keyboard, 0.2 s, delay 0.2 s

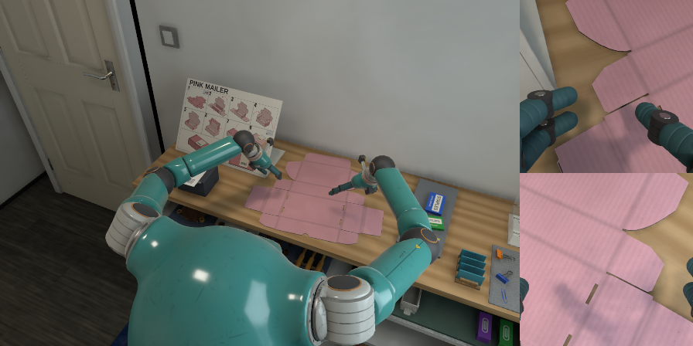R 309 991 1057, -17 85 50, 97 7 22, 126, tips 0 -75 146, 12 74 147, -12 74 147. L 33 998 1162, 40 86 33, 69 -5 -72, 48, tips 0 33 146, 12 -32 147, -12 -32 147. Base. Camera 1890, -1 65 76, 100 1 0

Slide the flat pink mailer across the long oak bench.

L> x1
